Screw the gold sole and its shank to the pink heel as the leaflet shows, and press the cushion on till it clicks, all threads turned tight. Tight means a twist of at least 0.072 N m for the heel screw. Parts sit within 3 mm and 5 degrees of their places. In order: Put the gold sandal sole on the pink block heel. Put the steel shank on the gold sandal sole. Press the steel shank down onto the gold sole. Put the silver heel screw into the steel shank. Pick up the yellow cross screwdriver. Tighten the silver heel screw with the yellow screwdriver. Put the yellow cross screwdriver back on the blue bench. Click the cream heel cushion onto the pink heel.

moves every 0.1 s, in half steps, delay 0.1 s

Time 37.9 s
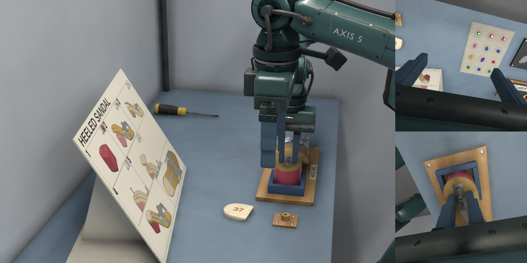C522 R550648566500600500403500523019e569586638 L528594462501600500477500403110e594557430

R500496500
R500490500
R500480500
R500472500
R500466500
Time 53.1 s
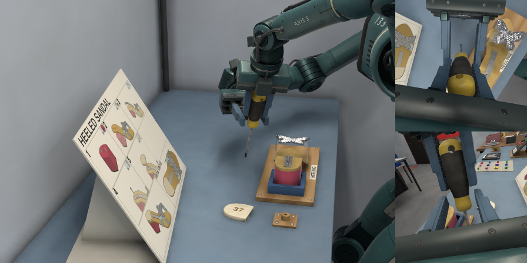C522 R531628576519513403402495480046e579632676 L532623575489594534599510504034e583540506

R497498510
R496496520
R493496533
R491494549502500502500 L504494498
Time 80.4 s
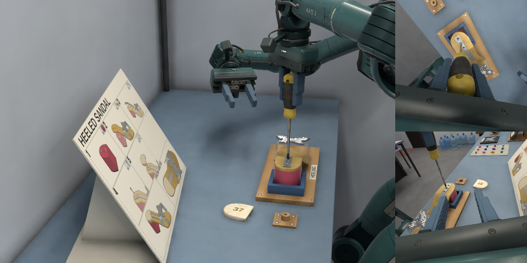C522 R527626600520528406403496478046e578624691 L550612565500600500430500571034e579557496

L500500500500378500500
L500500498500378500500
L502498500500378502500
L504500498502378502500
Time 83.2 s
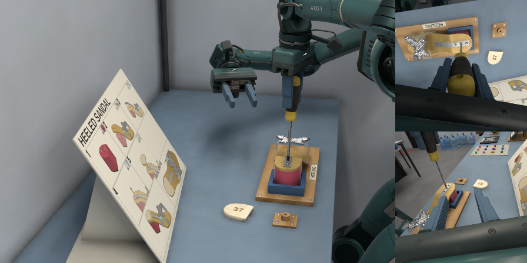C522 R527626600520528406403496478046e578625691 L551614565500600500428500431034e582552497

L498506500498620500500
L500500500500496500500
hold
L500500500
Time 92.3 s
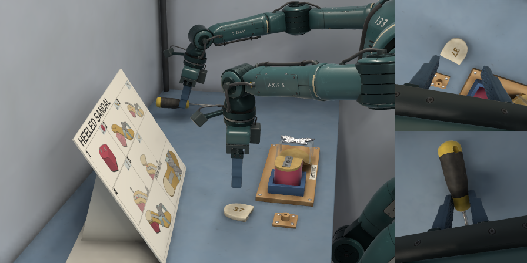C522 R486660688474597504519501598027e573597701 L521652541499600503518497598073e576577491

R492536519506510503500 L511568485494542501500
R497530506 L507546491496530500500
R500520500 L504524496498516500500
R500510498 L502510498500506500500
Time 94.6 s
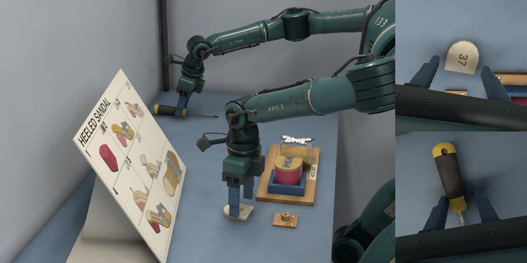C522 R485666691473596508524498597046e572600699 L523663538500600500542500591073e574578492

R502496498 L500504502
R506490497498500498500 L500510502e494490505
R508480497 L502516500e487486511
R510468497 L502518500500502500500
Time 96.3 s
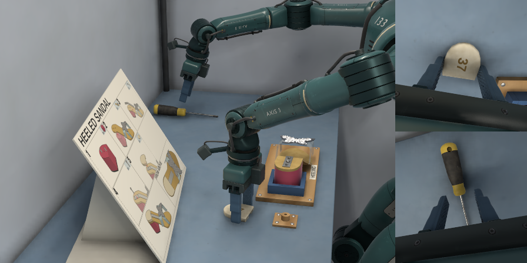C522 R488653690474596507524499597046e575593706 L523668538500600500542500591055e571576494

L500502500500500500490
L500500500500500500490
L500500500500500500490
hold
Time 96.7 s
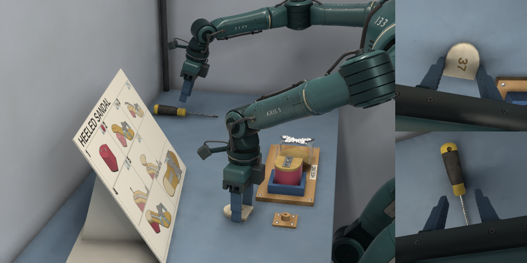C522 R488653690474596507524499597046e575593706 L523668538500600500542500591053e571576494

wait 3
L500492500
L500482502
L499468506500494500500
L495458513500484500500
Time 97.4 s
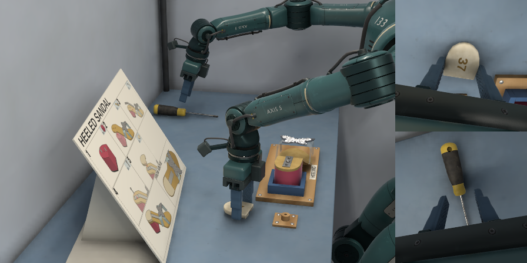C522 R488653690474596507524499597046e575593706 L523664539500600500541500591053e573575494

L492448525500470498500
L491444535500456498500
L492448543500446500500
L496454545500442500500
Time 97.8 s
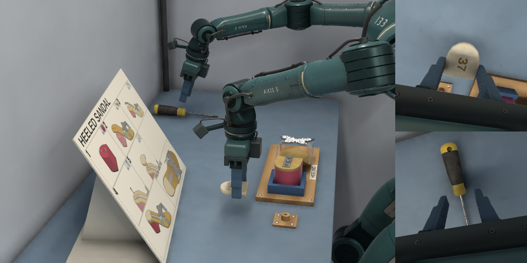C522 R488653690474596507524499597046e575593706 L521653546500600500512500599053e570570496

L500460546500438500500
L506462548500434500500
L512468547500434500500
L518472546500434500500
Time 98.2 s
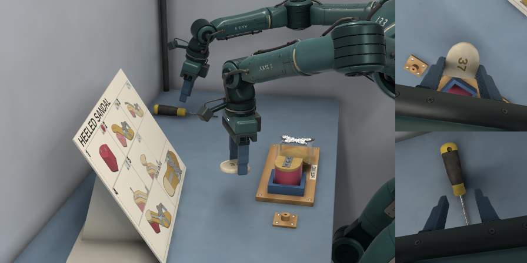C522 R488653690474596507524499597046e575593706 L522646554500600499471500596053e567564501

L524478544500436500500e490480519
L530482539500438500500e493482515
L536488537502436500500
L542492538502436500500
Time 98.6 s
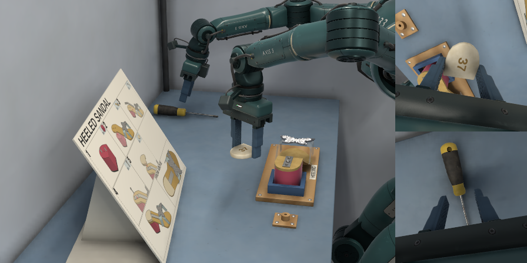C522 R488653690474596507524499597046e575593706 L528641564499600499427500568053e565558506

L543498534500442500500
L539500529500450500500
L530502519500462500500
L519502512500474500500
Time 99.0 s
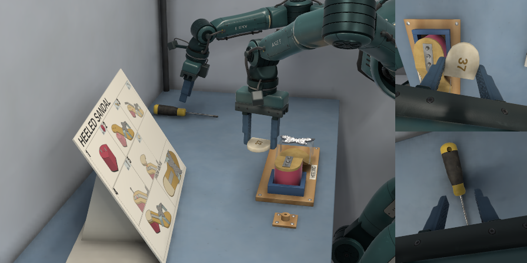C522 R488653690474596507524499597046e575593706 L536641571499600499407500537053e564553509

L511502505
L504500502
L500500500502500498500
hold
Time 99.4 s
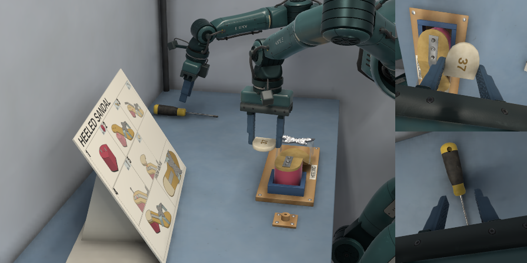C522 R488653690474596507524499597046e575593706 L538641571500600499405500532053e564553510

L500500500500500500500
L500500500
L502500500
L508502497
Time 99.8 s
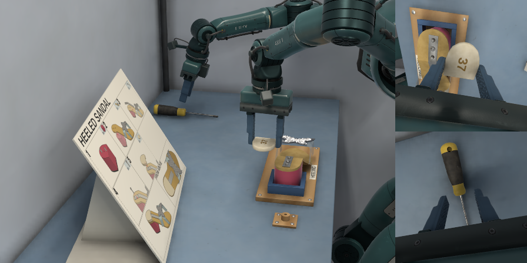C522 R488653690474596507524499597046e575593706 L538641571500600499405500532053e564553510

L519504492
L535506487
L549508483502498500500
L551514483
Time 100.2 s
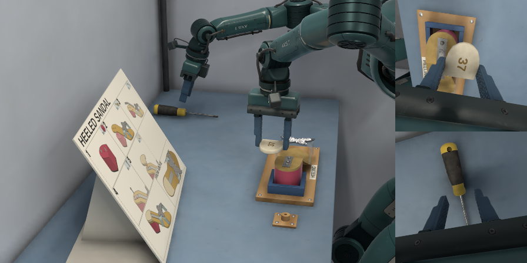C522 R488653690474596507524499597046e575593706 L544642569500600500405500532053e568555505

L543518486
L527522491
L514526495
L504526498
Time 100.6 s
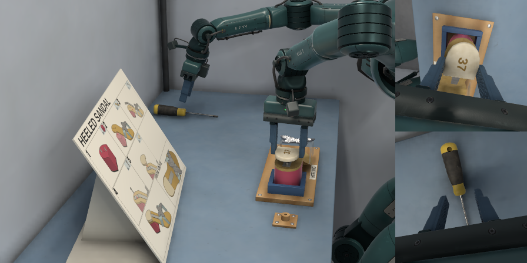C522 R488653690474596507524499597046e575593706 L551647567500600500405500531054e569557502

L500522500
L500518500
L500516498
L500518498
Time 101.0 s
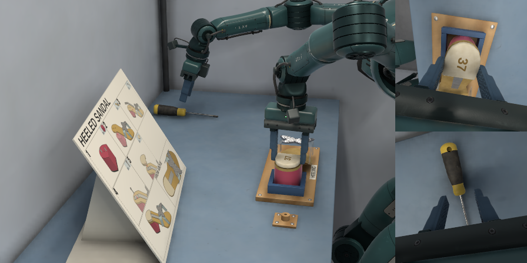C522 R489653690473596507524499597046e575593706 L551649567500600500405500532056e568558503

L500518498
L498518498
hold
hold
L500510498500500502520
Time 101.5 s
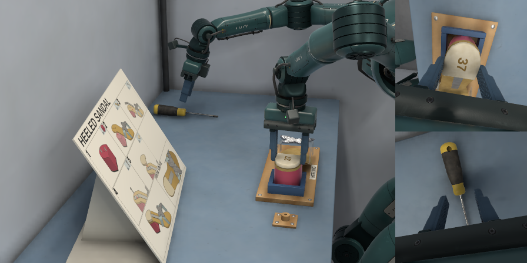C522 R489653690473596507524499597046e575593706 L551649567500600500405500532057e568558504

L500502498
L502500498498500500500
L502498500
R502494496 L500492502500500500500
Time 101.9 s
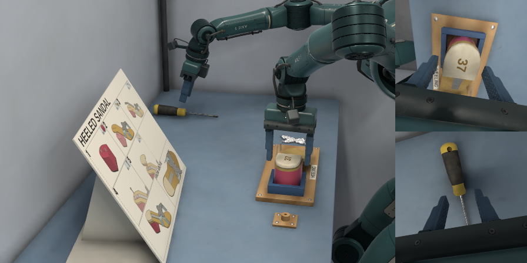C522 R488653690474596507524499597046e575593706 L551649567500600500405500532077e568557504

R503488492 L500484500
R509478485 L500470498
R512470479 L502458496
R516462472 L501448486
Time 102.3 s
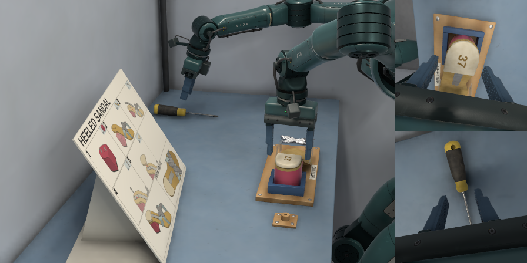C522 R490650687473596508524499597046e575591706 L551645567500600500405500532077e570557503

R515456466 L502440474
R517454464 L504436459e559542446
R517454466 L505436449
R515458470 L505442449
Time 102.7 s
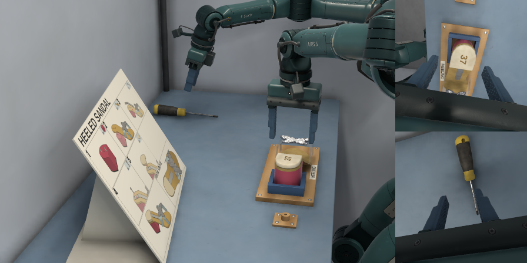C522 R493641680473596508524499597046e576587707 L552632560500600501405500532077e580560494

R514464475 L506452455
R508476481 L505466467
R505486487 L502478478
R501494494 L501490488
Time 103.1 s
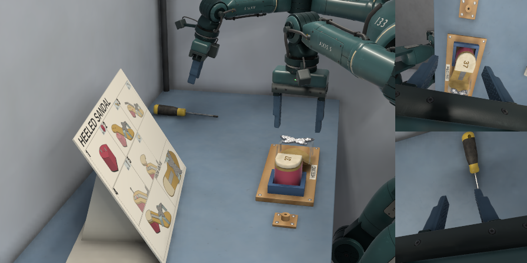C522 R495633675473596508524499597046e576582707 L553622552500600501405500532077e588576486

hold
hold
hold
hold
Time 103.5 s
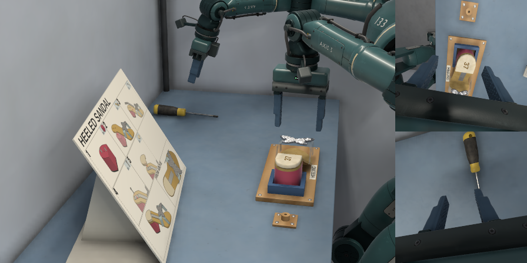C522 R495633675473596507524499597046e576582707 L553622551500600500405500532077e588577486

hold
hold
hold
hold
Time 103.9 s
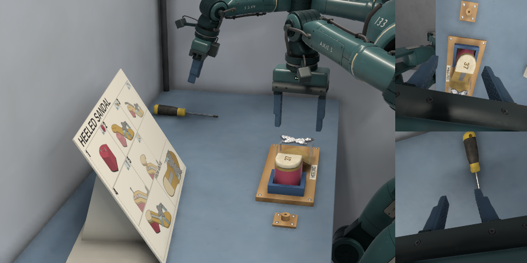C522 R495633675473596507524499597046e576582707 L553622551500600500405500532077e588577486

hold
hold
hold
hold
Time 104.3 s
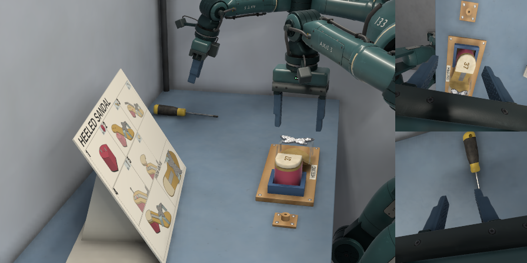C522 R495633675474596507524499597046e576582707 L553622551500600500405500532077e588577486

done
